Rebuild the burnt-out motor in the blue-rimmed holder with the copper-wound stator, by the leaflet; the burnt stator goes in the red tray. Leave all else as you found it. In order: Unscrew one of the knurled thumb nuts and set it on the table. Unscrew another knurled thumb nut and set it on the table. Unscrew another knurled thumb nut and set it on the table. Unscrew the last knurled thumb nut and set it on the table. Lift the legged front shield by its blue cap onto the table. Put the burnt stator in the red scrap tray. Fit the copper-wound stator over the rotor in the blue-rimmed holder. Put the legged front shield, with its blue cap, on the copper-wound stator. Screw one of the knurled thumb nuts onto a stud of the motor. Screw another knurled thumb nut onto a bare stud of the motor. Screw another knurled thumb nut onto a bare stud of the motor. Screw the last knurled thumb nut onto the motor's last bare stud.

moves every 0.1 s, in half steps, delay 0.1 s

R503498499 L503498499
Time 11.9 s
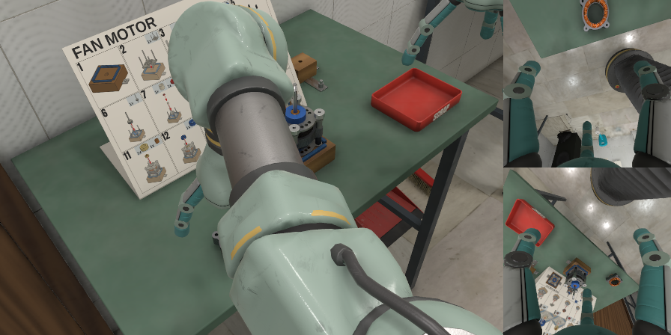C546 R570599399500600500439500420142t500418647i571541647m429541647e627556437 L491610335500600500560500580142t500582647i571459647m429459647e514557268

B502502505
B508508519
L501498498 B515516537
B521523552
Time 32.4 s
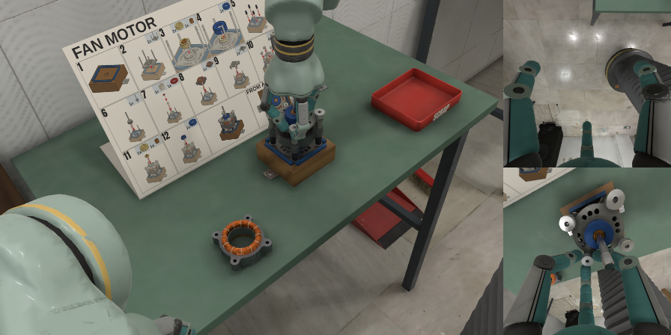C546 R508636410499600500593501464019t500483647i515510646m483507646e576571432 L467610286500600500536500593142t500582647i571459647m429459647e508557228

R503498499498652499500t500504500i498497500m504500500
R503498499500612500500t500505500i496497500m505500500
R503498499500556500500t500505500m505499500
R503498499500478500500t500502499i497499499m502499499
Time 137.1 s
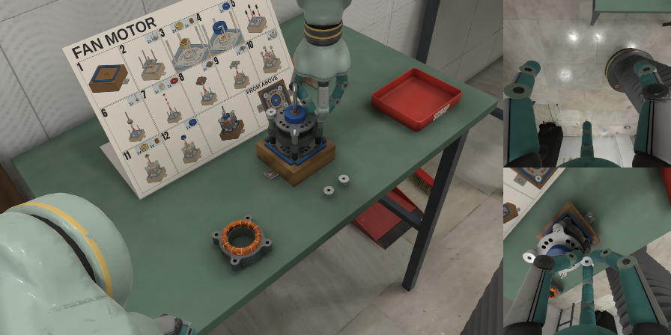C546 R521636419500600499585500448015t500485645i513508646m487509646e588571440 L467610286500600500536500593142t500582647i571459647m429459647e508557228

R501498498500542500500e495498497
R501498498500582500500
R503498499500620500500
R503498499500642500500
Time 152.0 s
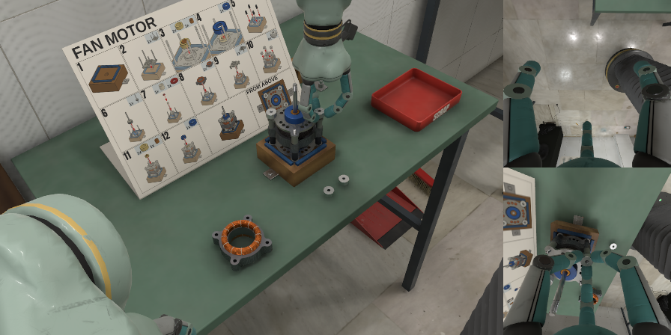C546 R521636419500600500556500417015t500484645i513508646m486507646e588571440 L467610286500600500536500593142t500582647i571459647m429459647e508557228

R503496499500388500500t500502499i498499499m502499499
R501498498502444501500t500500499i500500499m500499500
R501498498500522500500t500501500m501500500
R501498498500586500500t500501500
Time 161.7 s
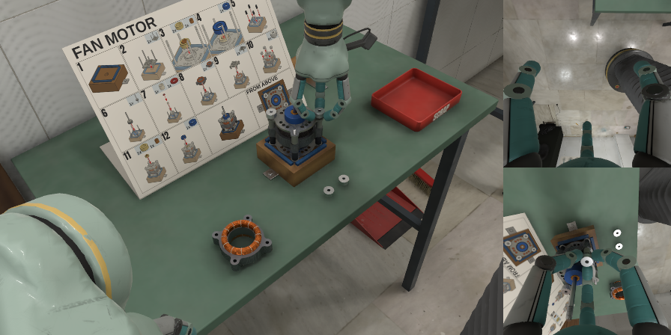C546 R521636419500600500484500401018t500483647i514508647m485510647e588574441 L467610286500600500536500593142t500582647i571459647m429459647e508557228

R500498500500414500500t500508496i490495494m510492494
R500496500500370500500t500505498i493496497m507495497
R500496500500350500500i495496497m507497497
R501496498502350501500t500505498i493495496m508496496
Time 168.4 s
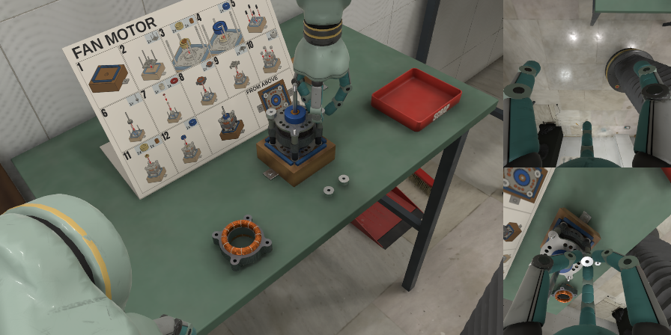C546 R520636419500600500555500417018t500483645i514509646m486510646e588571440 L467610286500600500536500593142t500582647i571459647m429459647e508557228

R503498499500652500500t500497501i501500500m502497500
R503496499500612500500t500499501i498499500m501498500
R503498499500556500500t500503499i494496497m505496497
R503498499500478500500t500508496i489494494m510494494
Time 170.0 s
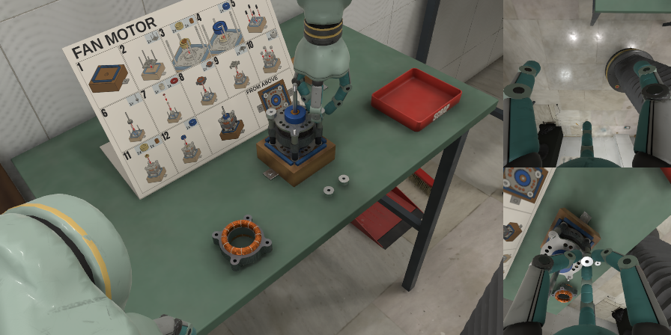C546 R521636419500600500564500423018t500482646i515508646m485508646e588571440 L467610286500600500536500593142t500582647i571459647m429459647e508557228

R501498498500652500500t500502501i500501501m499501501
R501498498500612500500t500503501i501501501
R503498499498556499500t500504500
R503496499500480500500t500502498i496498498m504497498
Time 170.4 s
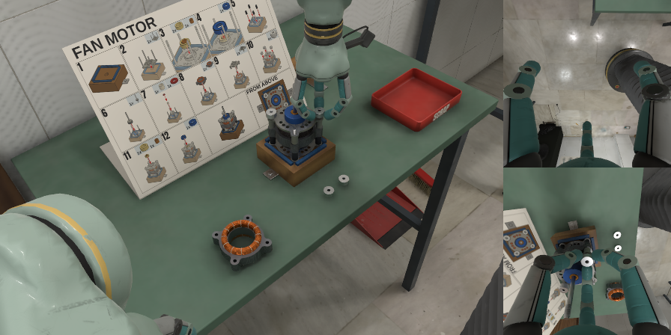C546 R521636419500600500488500401019t500484647i515509647m485510647e588574441 L467610286500600500536500593142t500582647i571459647m429459647e508557228

R503498499500418500500t500505497i491495496m507493496
R501496498500374500500t500507496i489494494m510493494e493478493
R501494498500356500500t500505497i493495496m508496496
R501492498500354500500t500506497
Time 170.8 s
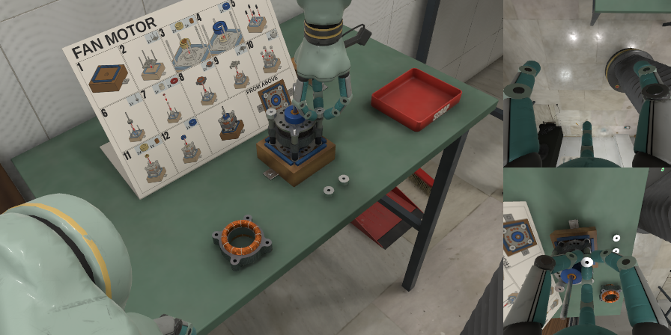C546 R521636419500600500515500401015t500485646i513508646m486508646e588573440 L467610286500600500536500593142t500582647i571459647m429459647e508557228

R501490498501366503500t500507497i493495496m510496496
R501490498501404503500t500508497i491494495m511496495
R504492498500444500500m511495495
hold
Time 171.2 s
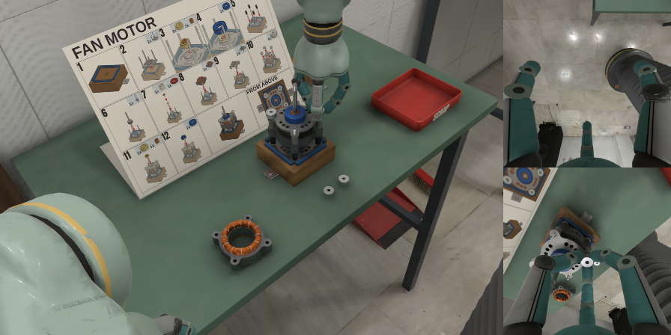C546 R520635419499600500580500440014t500485646i513507646m487509646e588569440 L467610286500600500536500593142t500582647i571459647m429459647e508557228

R503498499500492500500t500504498i493497497m507496497
hold
hold
R503486499
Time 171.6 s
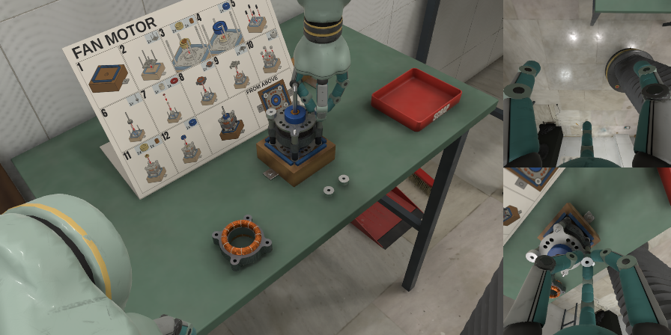C546 R520635419500600500583500445015t500485646i514507646m487509646e588569440 L467610286500600500536500593142t500582647i571459647m429459647e508557228

R503472499
R504458498500502500500
R509452494500506500500
R527462484500514500500
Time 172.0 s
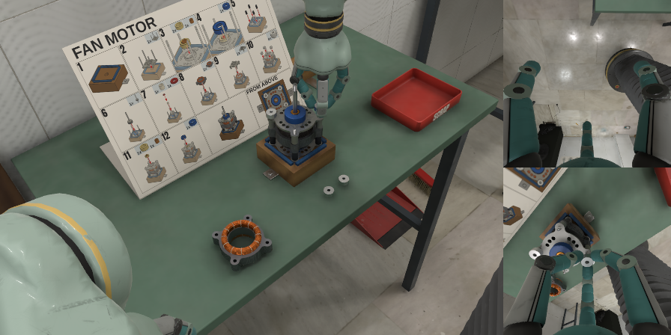C546 R521632419500600500583500444015t500485646i513507646m487509646e589567440 L467610286500600500536500593142t500582647i571459647m429459647e508557228

R547482470500524500500
R565520461500534500500
R574556454500540500500
R571590455501538498500
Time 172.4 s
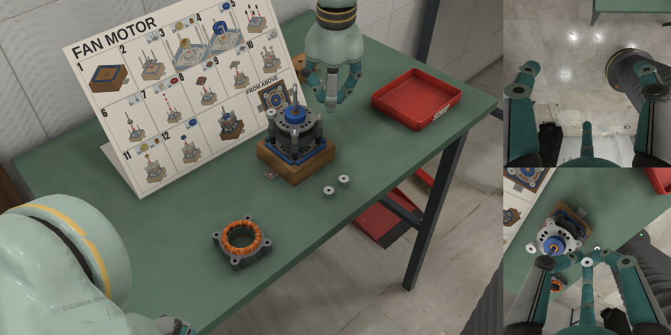C546 R526629416499600500577500436015t500485646i513507646m487509646e593566441 L467610286500600500536500593142t500582647i571459647m429459647e508557228

R562610461500534500500
R547620470498526499500
R534620479498518499500
R520604487
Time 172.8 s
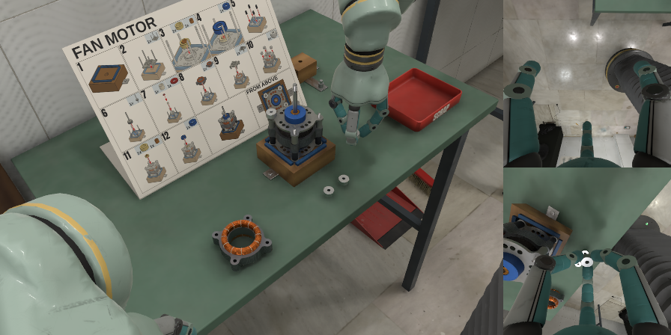C546 R536645410500600500563500422015t500485646i513507646m487509646e597576444 L467610286500600500536500593142t500582647i571459647m429459647e508557228

R513582491e491544499
R505560496500502500500e489526498
R504542498e489518495
R503526499e490512496
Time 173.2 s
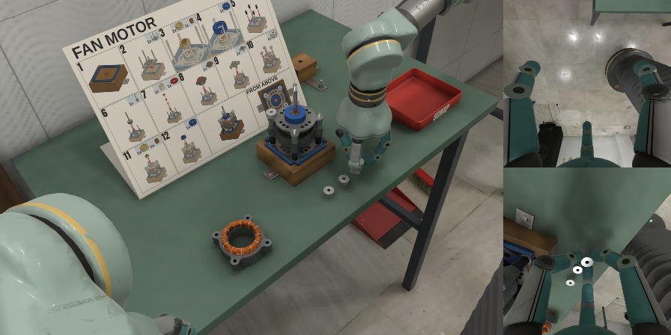C546 R538661408500600500559500419015t500485646i513507646m487509646e596584445 L467610286500600500536500593142t500582647i571459647m429459647e508557228

Re497512498
hold
hold
hold
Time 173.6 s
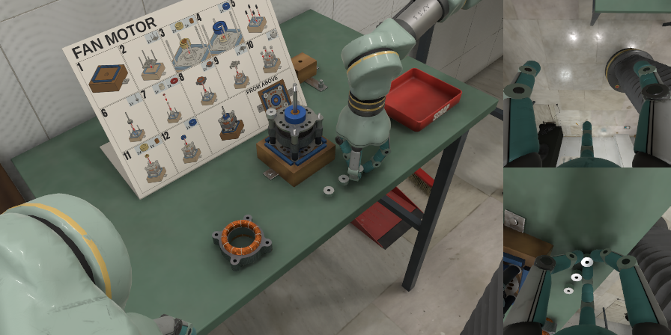C546 R538664408500600500559500419015t500485646i513507646m487509646e596586444 L467610286500600500536500593142t500582647i571459647m429459647e508557228

hold
Rt500503499i495497498m506496497
Rt500501499i498499499m502499499
Rt500499500i501500500m499500500
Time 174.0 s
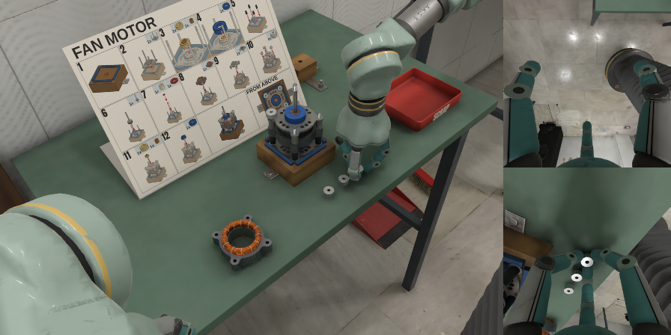C546 R538664408500600500559500419015t500485646i514507646m487509646e596586445 L467610286500600500536500593142t500582647i571459647m429459647e508557228

Rt500498500i502501500m498501500
Rt500497500i503502500m497502500
Rt500497500
Ri502502500m498501500
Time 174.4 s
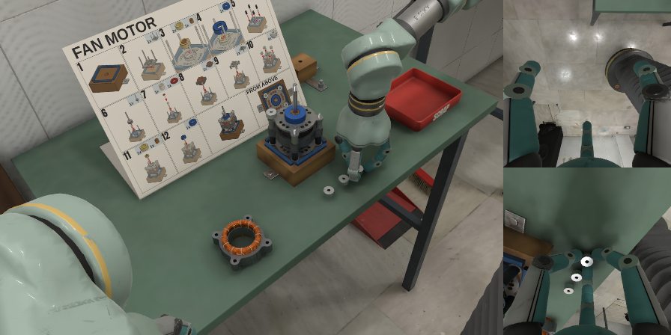C546 R539664408500600500559500419023t500481646i517509646m484510646e596586445 L467610286500600500536500593142t500582647i571459647m429459647e508557228

Rt500498500m498501500
Ri501501500
R501496498i501501500
R501494498i499500500m500499500
R501478498t500503499i495498498m504497498
R501456498t500501500i499500500m501499500
R497422501502498501500t500502500i497498499m503498499
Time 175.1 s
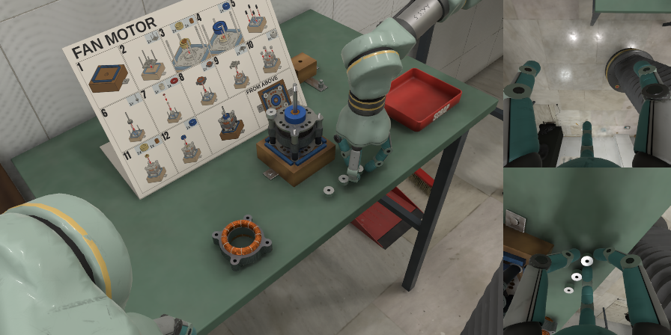C546 R538663408500600500559500419023t500480646i517510646m483510646e596585445 L467610286500600500536500593142t500582647i571459647m429459647e508557228

R491394504501494503500t500498501i502501501m498501501
R480374506500486500500t500499501
R470366510500480500500m498501501
R456366513500472500500
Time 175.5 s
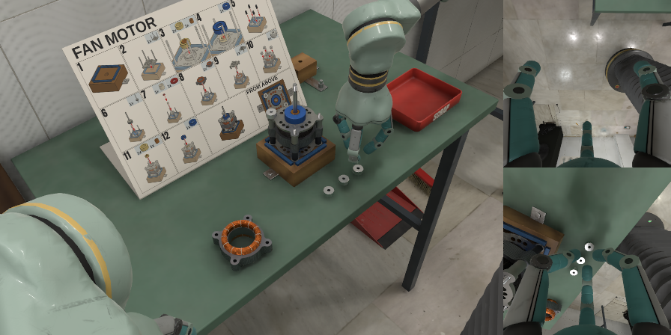C546 R537649409500600500561500421023t500480646i516509646m483510646e597578445 L467610286500600500536500593142t500582647i571459647m429459647e508557228

R447368516500466500500
R438372520500460500500
R430378522500456500500
R420386525500450500500
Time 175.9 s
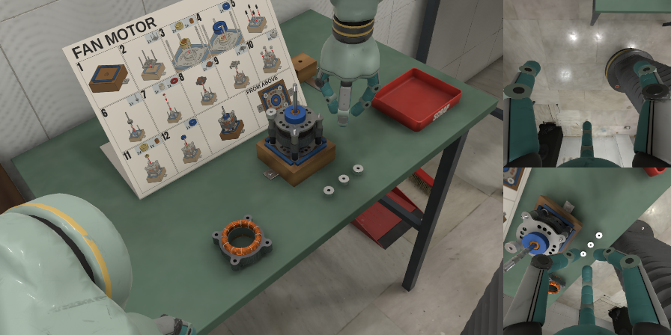C546 R527626412500600500576500435024t500480647i517510646m482510646e591563440 L467610286500600500536500593142t500582647i571459647m429459647e508557228

R412396527500444500500
R403420531500438500500
R397448532502434501500
R405498530502438501500
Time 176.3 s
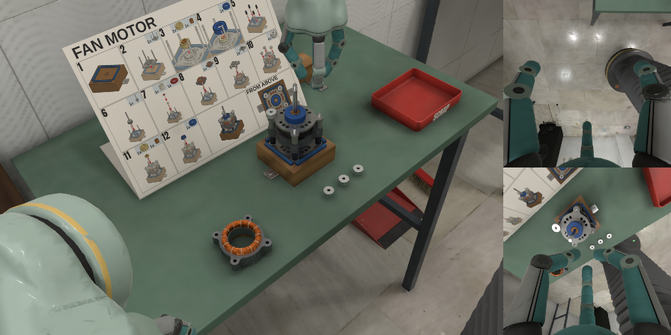C546 R515612416500600499590500457024t500480647i517510646m482510647e584556433 L467610286500600500536500593142t500582647i571459647m429459647e508557228

R419544527502448501500
R445586520502462501500
R465604514501476503500
R484594507
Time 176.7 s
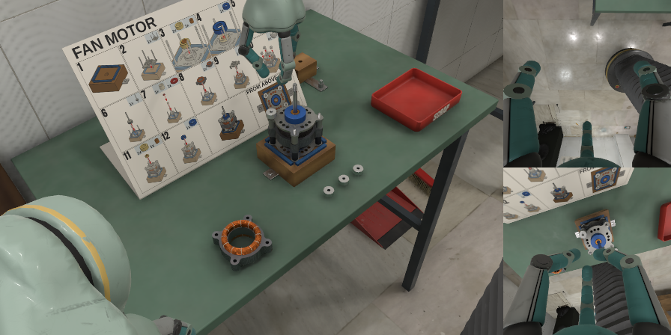C546 R501615420501600500599499486024t500480647i517510646m482510647e572558425 L467610285500600500536500593142t500582647i571459647m429459647e508557228

R496572502
R500542500
hold
hold
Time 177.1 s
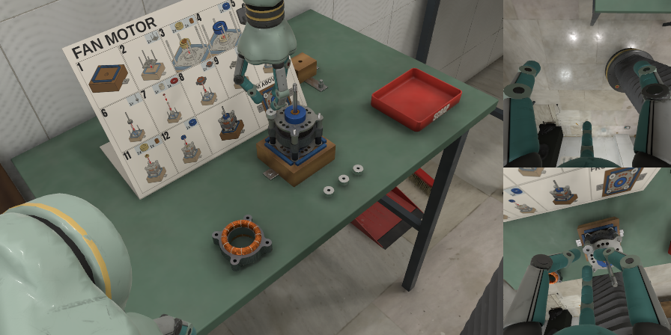C546 R498629421500600500600500491024t500480647i517510646m482510647e570565426 L467610286500600500536500593142t500582647i571459647m429459647e508557228

hold
hold
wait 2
R506498499
R507498500
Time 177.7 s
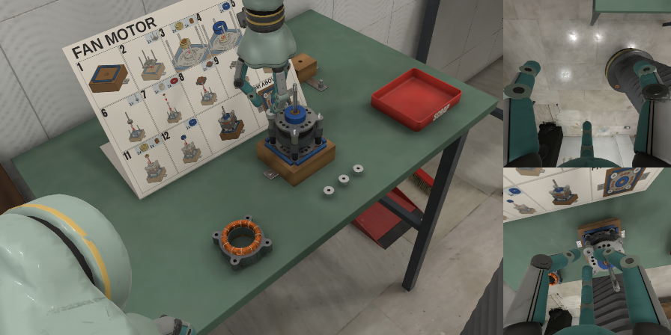C546 R498630421500600500600500491024t500480647i517510646m482510647e570566426 L467610286500600500536500593142t500582647i571459647m429459647e508557228

hold
hold
hold
hold
R502508501500526500500
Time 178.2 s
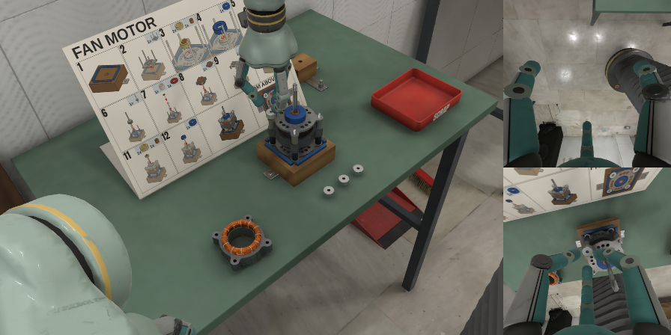C546 R499630421500600500600500491024t500480647i517510646m482510647e570566427 L467610286500600500536500593142t500582647i571459647m429459647e508557228

R502516501501552498500
R502526501501574498500
R502528501500580500500
R504524500500572500500
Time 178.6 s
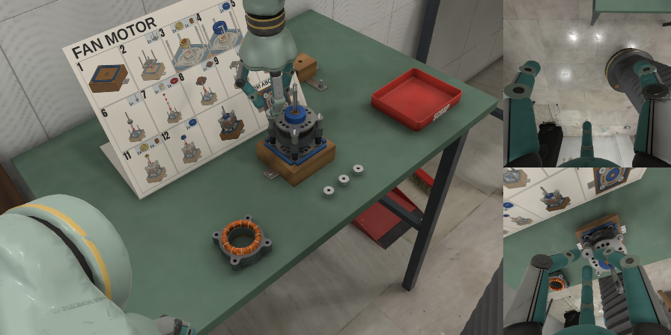C546 R499633421500600500594500465024t500480647i517510646m482510647e569569427 L467610286500600500536500593142t500582647i571459647m429459647e508557228

R504520500500558500500t500505500i497498500m503498500
R503510499500536500500i496498500m504498500
Rt500506500i496498500m504497500
R503500499t500501500i496498500m504497500
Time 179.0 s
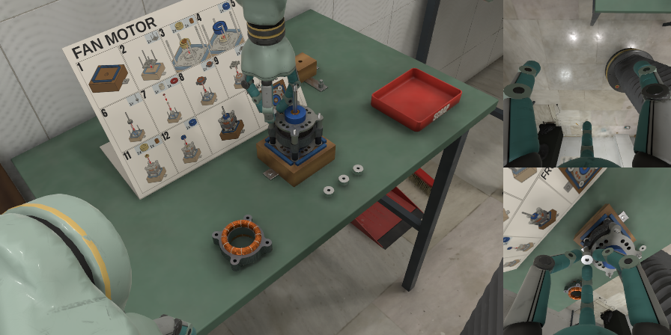C546 R499636421500600500579500439019t500483647i515509646m484509647e569571427 L467610286500600500536500593142t500582647i571459647m429459647e508557228

R503500499500502500500t500502499i498499499m502499499
Rt500506497i494496496m506496496
Rt500510495i490494494m511494494
R503498499t500511495i488493493m512493493
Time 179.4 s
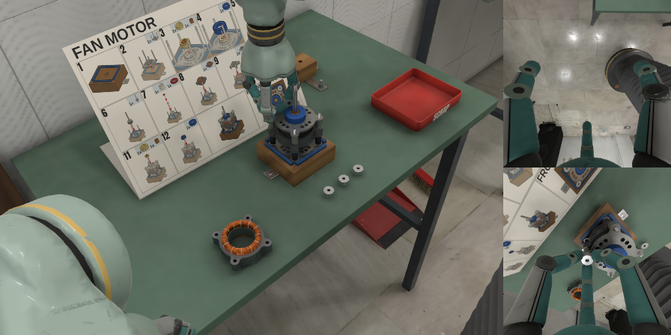C546 R499636421500600500578500437016t500485647i514508646m486508647e569571427 L467610285500600500536500593142t500582647i571459647m429459647e508557228

R503498499500492500500
R504496500500454500500t500509496i489493494
R504496500500410500500
R503498499500376500500
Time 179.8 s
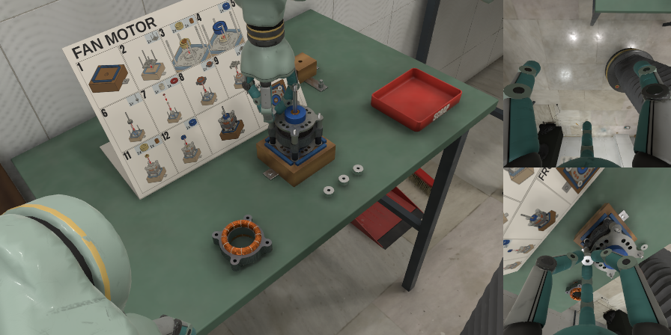C546 R499636421501600500581499442014t500486646i513508646m486508646e569571427 L467610286500600500536500593142t500582647i571459647m429459647e508557228

R503498499500358500500
R503498499499350502500
R504498500499354502500t500507497i492494496m509496496
R504498500499394502500t500502499i497498499m503499499
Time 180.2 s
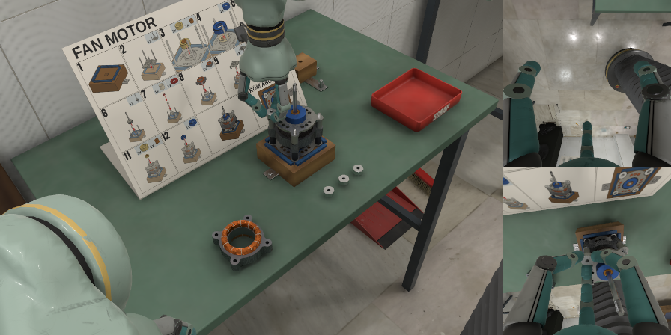C546 R499636421501600500600499510014t500486646i513508646m486507646e569569427 L467610285500600500536500593142t500582647i571459647m429459647e508557228

R504498500500446500500t500499500i501500500m499500500
R503498499500524500500t500498500i502501500m498501500
R503500499500588500500
R503500499500630500500
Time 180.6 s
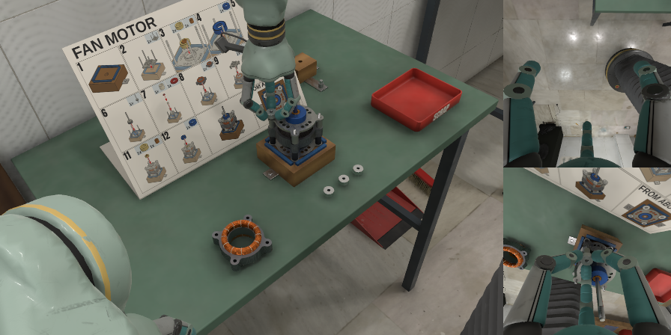C546 R499636421500600500588500548018t500483647i514509646m484507646e569568427 L467610285500600500536500593142t500582647i571459647m429459647e508557228

R504498500500650500500m501500500
R503496499500656500500
R503496499500652500500t500504500i498498500m503499500
R503498499500612500500t500505500i497498501m504498500
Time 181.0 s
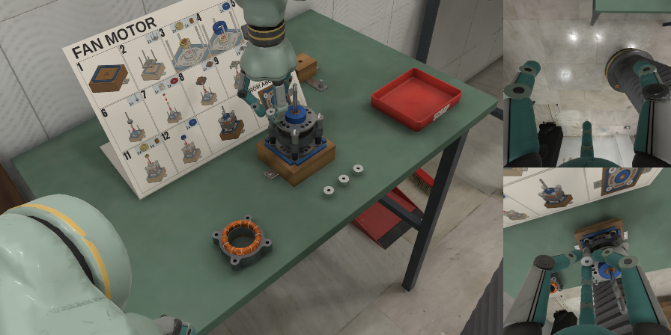C546 R499636422500600500597500475019t500483647i515509646m484509646e569570427 L467610286500600500536500593142t500582647i571459647m429459647e508557228

R503498499500556500500t500501500i497498501m504498500
R504498498500478500500t500503499i498499499m503498499
R504498498500412500500t500507497i493497496m507495496
R504498498500370500500t500511495i489494493m511493493
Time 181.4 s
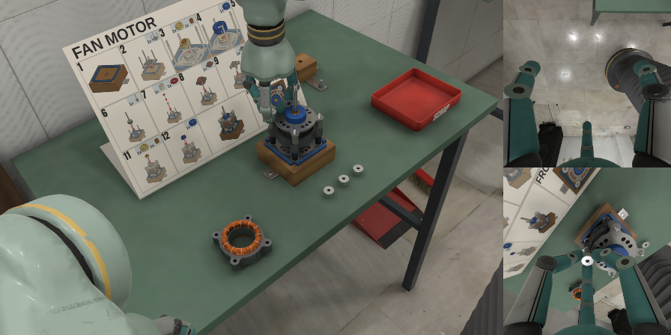C546 R499636422500600500578500438016t500484647i514508647m486508647e569571427 L467610286500600500536500593142t500582647i571459647m429459647e508557228

R503498499500350500500t500511494i489493493m512494493
R503498499500344500500
R504496500500348500500t500507497i492495496m509497496
R504496500500388500500t500502500i497498499m503499499
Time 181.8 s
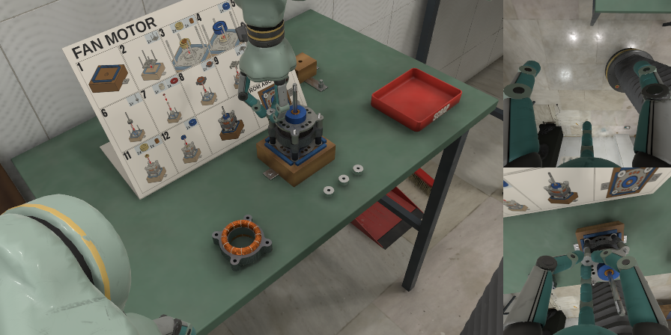C546 R498636421500600500600500507014t500486646i512508646m486506646e569569427 L467610286500600500536500593142t500582647i571459647m429459647e508557228

R504496500500444500500t500499500i501500500m499500500
R504498500500522500500t500498500i502501500m499501500
R503498499500586500500t500498500i503501500m498502500
R503498499500630500500
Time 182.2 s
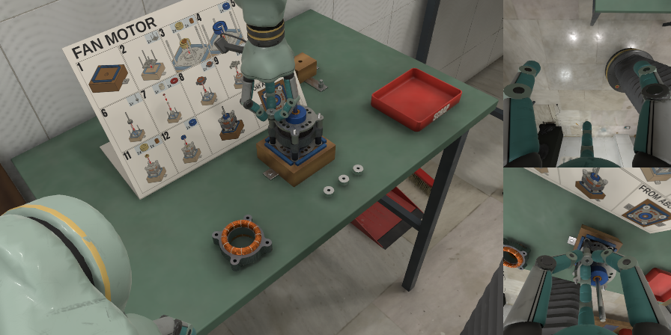C546 R499636421501600500588499547017t500483647i514509646m484506647e569568426 L467610285500600500536500593142t500582647i571459647m429459647e508557228

R503498499500650500500i501500500m499501500
R503498499502658501500t500499500m501501500
R503496499502652501500t500506499i497498500m505500500
R504496498502612501500i497497500m505499500
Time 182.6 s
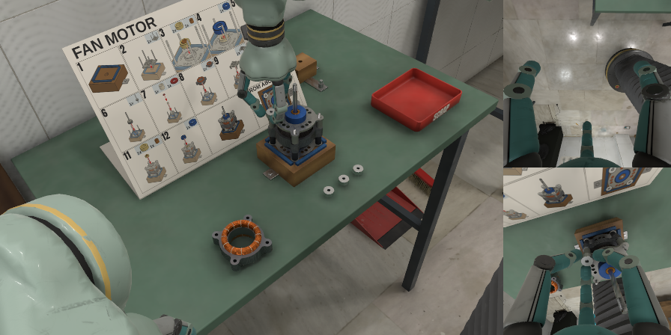C546 R499636422501600500597499475020t500482647i516510646m483508647e569570427 L467610286500600500536500593142t500582647i571459647m429459647e508557228

R504498500500556500500t500506499i497497500m505498500
R504498498500478500500t500503498i497499498m503498498
R504498498500412500500t500506497i492497496m507495496
R504498498500370500500t500510495i488495494m511492493
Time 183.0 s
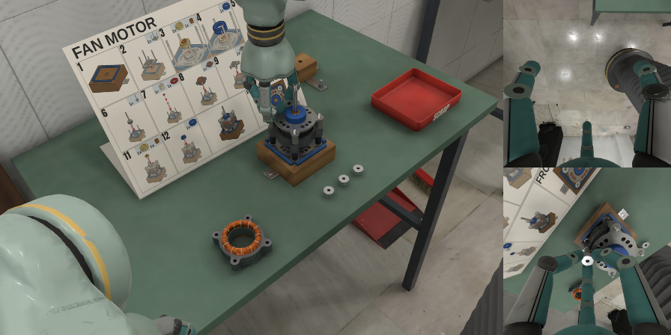C546 R499636422500600500582500442016t500485647i514508646m486508647e569570427 L467610286500600500536500593142t500582647i571459647m429459647e508557228

R504498498500350500500t500511495i489494494m513493493
R503496499500342500500
R503496499500348500500t500508496i493495496m510496495
R504496500500388500500t500503499i497498499m503498499
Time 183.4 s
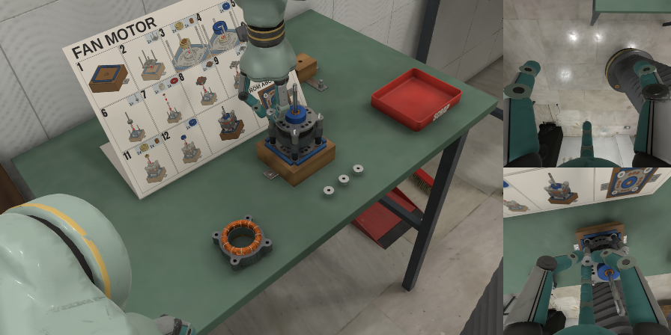C546 R498636421500600500600500508014t500485647i513508646m486507646e569569427 L467610286500600500536500593142t500582647i571459647m429459647e508557228

R504496500500444500500t500499500i501500500m499500500
R504498500500522500500t500498500i502501500m498501500
R504498500500588500500t500498500i502501500
R503498499500632500500
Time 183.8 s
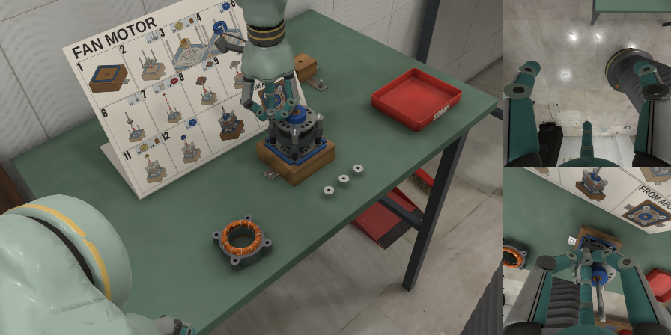C546 R499636421500600500588500548018t500483647i514509646m484507647e569568426 L467610285500600500536500593142t500582647i571459647m429459647e508557228

R503498499500650500500
R503498499500656500500i499500500
R503498499500652500500t500506499i497498500m505499500
R503496499500612500500t500507499i497497500
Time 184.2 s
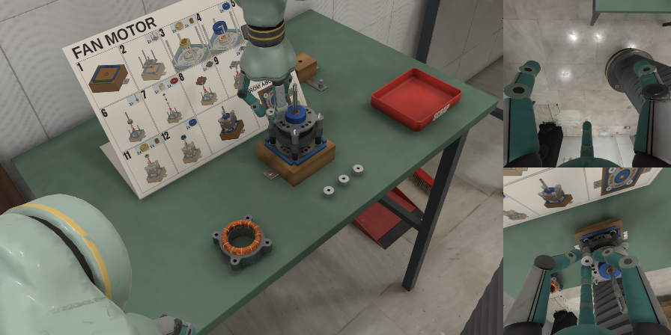C546 R499636422501600500597499475020t500482647i515510646m484508647e569570427 L467610286500600500536500593142t500582647i571459647m429459647e508557228

R503498499500556500500i501499500m505498500
R504498498500478500500t500503498i495498498m505496497
R504498498500412500500t500506496i490496495m509493494
R506498499500370500500t500507496i489496495
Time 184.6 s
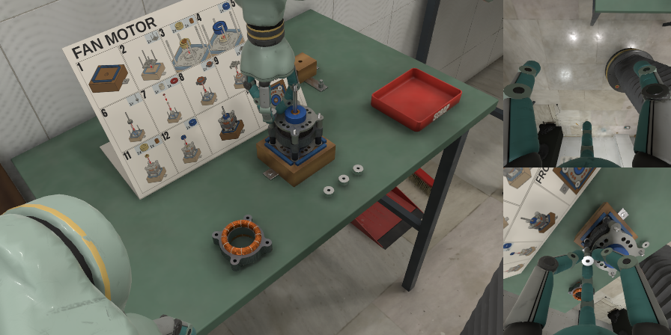C546 R498636421500600500582499442015t500485647i515508647m486508647e569570427 L467610285500600500536500593142t500582647i571459647m429459647e508557228

R503496499500350500500i491496495m508496495
R503496499500342500500t500508496i491495495m510496494
R504496498499348502500t500507497i493496497m509497496
R504496498499388502500t500502499i498499499m503499499
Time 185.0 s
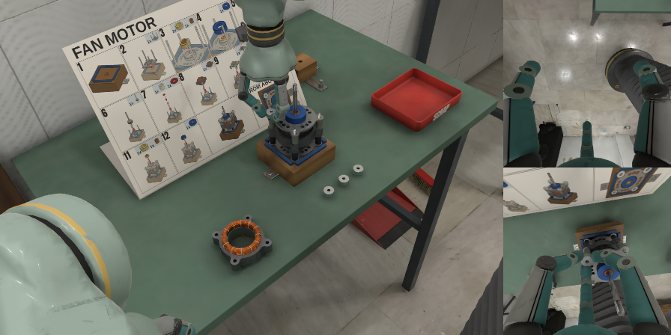C546 R498636422501600500598499518014t500485647i512508646m485507646e569568426 L467610286500600500536500593142t500582647i571459647m429459647e508557228

R506496499500444500500t500499500i501500500m499500500
R504496500500522500500t500497500i502501500m498501500
R503498499500588500500i502501500m498501500
R503498499500630500500
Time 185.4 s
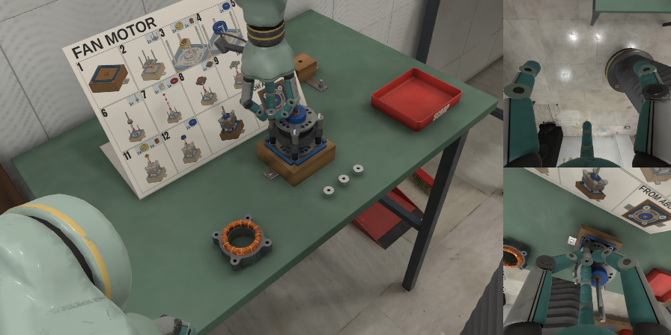C546 R499636421500600500590500543019t500483647i515509646m484507647e569568426 L467610286500600500536500593142t500582647i571459647m429459647e508557228

R503498499500650500500t500499500
R503498499500658500500m500501500
R503498499500652500500t500505500i497498500m505499500
R503496499502612501500i497497500
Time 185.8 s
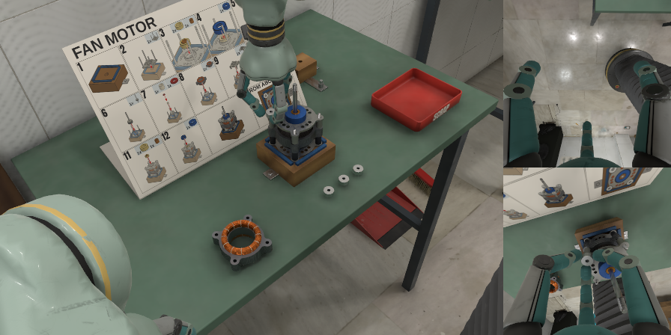C546 R499636421500600500597500475021t500482647i515510646m483508647e569569427 L467610286500600500536500593142t500582647i571459647m429459647e508557228

R503496499500556500500t500506500i497497500m505498500
R504498500500478500500t500502499i497498499m503498498
R504498500500412500500t500506496i492497496m508494495
R504498500500370500500t500509494i487494493m512492492
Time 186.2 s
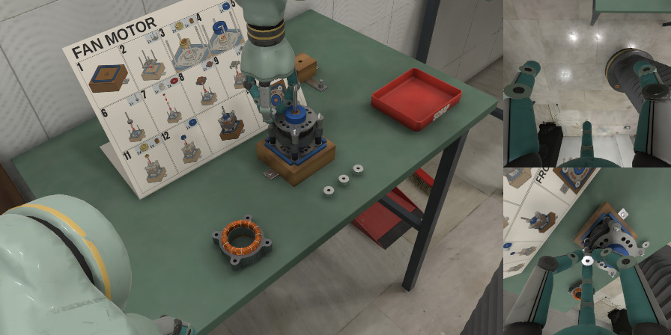C546 R499636421500600500582500442016t500485647i514508647m486508647e569570427 L467610285500600500536500593142t500582647i571459647m429459647e508557228

R503498499500350500500t500510495i488493493m513493493
R503496499500350500500i490492494
R503496499500362500500
R503496499500402500500
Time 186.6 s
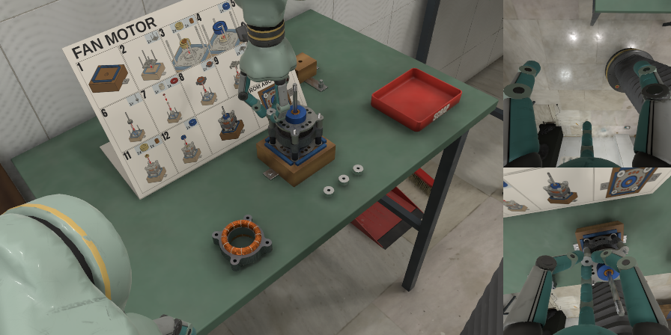C546 R499636422501600500600499507014t500485646i512509646m486507646e569569427 L467610286500600500536500593142t500582647i571459647m429459647e508557228

R503496499500444500500
Rt500508496i493493495m511495494
Rt500507497i495494497m509496496
hold
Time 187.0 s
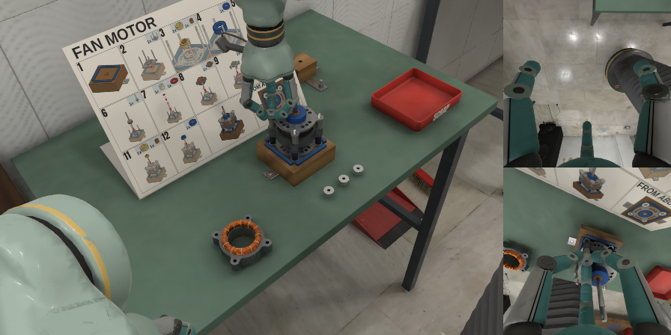C546 R499636421501600500588499547014t500485646i512509646m486507646e569568426 L467610286500600500536500593142t500582647i571459647m429459647e508557228

hold
Rt500505498i495496497m507497497
R503496499499508502500t500502499i498499499m502499499
R503496499499542502500t500499500i501500500m499500500
